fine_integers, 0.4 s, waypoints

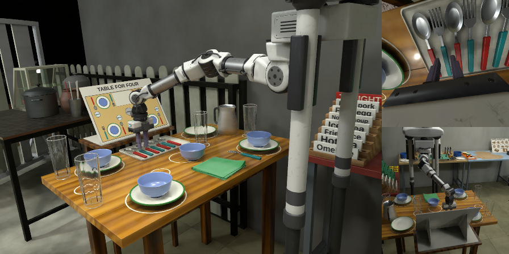R 885 128 783, 0 0 -100, 4 -100 0, 25. Base. Camera -231 838 1216, 71 -65 -27, -68 -73 -5
88493,12767,78299,-31373,-618,5,2500,0,0,0

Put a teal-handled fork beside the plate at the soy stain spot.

88483,12769,75931,-31368,-623,-31,2500,3,9,4
